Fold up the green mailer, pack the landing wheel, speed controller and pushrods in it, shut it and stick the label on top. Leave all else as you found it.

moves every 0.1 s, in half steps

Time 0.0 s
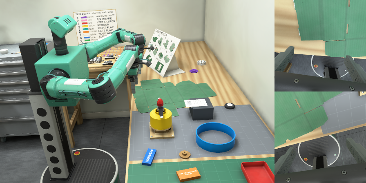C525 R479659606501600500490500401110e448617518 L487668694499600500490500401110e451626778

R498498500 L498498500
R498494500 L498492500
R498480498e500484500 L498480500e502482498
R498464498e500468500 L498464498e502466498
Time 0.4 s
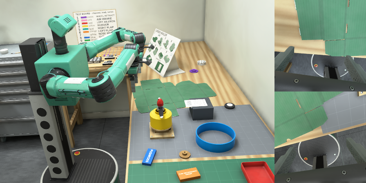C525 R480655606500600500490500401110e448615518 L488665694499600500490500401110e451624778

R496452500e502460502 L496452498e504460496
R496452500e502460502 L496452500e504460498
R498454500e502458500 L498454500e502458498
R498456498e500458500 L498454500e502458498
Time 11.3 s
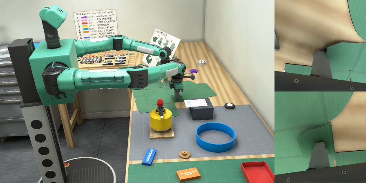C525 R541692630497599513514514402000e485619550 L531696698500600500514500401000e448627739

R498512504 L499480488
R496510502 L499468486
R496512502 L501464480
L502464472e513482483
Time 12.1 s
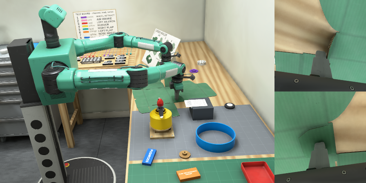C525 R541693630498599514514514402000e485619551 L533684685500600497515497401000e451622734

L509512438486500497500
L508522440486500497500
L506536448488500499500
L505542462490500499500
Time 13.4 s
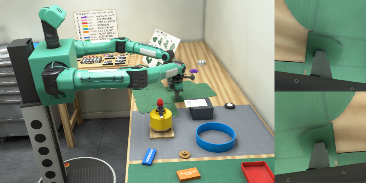C525 R541693630498599513514514402000e485620551 L535694671502599486515486402000e455630727

R497456492 L497454508
R499428480494500498500e500456496 L495430518506500498500
R498424476490500497500 L490424521510500501500
R499450484492500499500 L493450516508500501500
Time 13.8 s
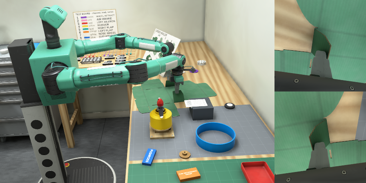C525 R541679626499600509514509401000e484611549 L534680674502600491515490402000e454623730

hold
R500502498
hold
R494494496 L492494501502500500500
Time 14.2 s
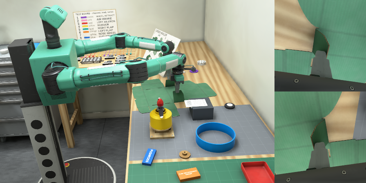C525 R542679626498600508515508401000e484610549 L534680675501600492515491401000e454622729

R478472476492500497500 L471472516510500501500
R461454455484500497500 L450454530516500503500e484464529
R446462440488500497500 L431464539512500503500
R439486433494500500500 L421488544
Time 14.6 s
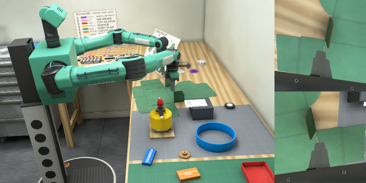C525 R533672616500600500515500401000e483602540 L523673682500600500515500401000e450616737

R437500429 L418502546
R437502433 L418504546
R430508439e491502459 L415510538e443502560
R424514446e475500434 L412516528e444502552
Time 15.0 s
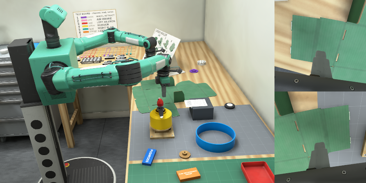C525 R518674602500600499515499401000e478600522 L504675691500600500515500401000e436617752

R419520454e475502438 L412522518
R417526460 L413526510
R418530468 L413532508
R424536470 L417538506
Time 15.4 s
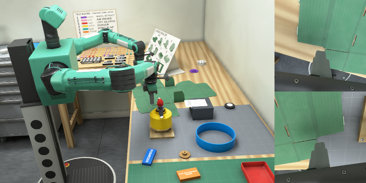C525 R500680594500600500515500401000e472601509 L485682694500600500515500401000e424620762

R443556478 L440556504
R467570488 L464570501e483526511
R486560495e506526504 L486558499e498520498
R494538502 L498534496500500500500e506514494
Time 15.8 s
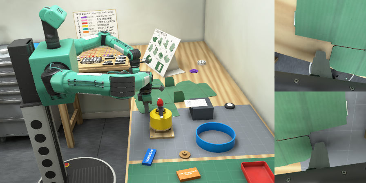C525 R494693591499600500514500401000e471607506 L479694694500600500515500401000e420625765

R495516510 L499518488
R493508516 L499508482
R497502518 L499504480
R499500512 L501502482
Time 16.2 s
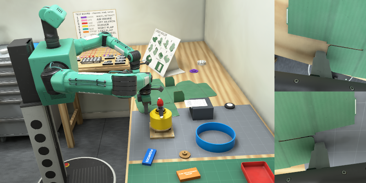C525 R493695595499600499515499401000e473608509 L479696692500600500515500401000e422626764

R500490506 L501496484
R498480504 L501486488
R497470508 L499472488
R495464514 L499462484
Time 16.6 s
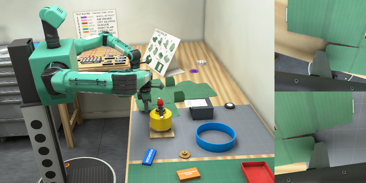C525 R494690595499600499514499401000e473607509 L479692690500600501515501401000e423625763

R495462520 L499460480
R495466520 L501464480
R498484498 L498482500
R502504474 L494504522
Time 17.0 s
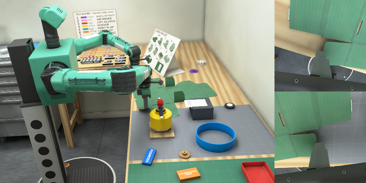C525 R494686596499600499514499401000e473604510 L479687690500600500515500401000e423623763

R500528474e492514479 L494528524
R499544486e500518496 L497544512e494512504
R498540496 L500540502
R500526498 L500524500
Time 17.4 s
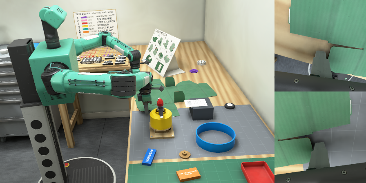C525 R494694593499600500515500401000e472608508 L479696692500600500515500401000e421625764

R498512498 L498510500
hold
hold
hold
R497498508 L500500494
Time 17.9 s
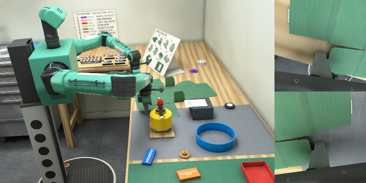C525 R494695593499600500515500401000e472608508 L479696692500600500515500401000e421626764

R497496514 L503498488
R497496512 L505498490
R500492506
R497482508
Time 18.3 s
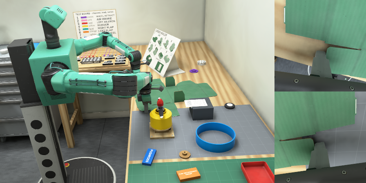C525 R494694595499600499515500401000e473608510 L480696691500600500515500401000e422626763

R497472512 L498498498
R495464518
R494462526
R493464536
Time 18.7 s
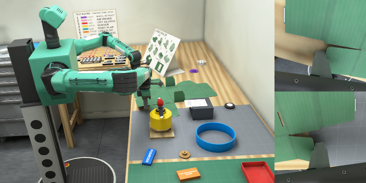C525 R493687598499600499514499401000e474605512 L480696691500600500515500401000e422626763

R493470546
R490484555508500501500e515494537
R489502561512500501500
R489512561514500501500
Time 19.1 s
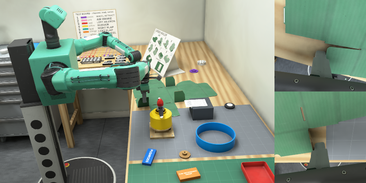C525 R491683610499600504515504401000e477603519 L480696691500600500515500401000e422626763

R490522557514500501500
R490536547512500501500
R493542536510500501500 L498498498
R495532520 L498496496
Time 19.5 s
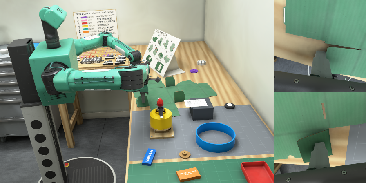C525 R490690621498599512515512402000e480610525 L480696691500600500515500401000e422626763

R495520510 L499492492
R496514504502500500500 L499480488
R498512500 L501470486
R498510500 L501466480
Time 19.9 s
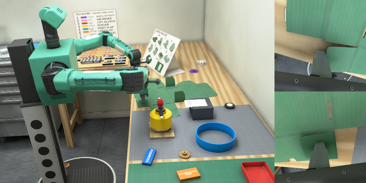C525 R489693623498599514515514402000e480612526 L480692689500600500515500401000e424624762

L502464474
L505466462
L506472452
L508486442494502500500
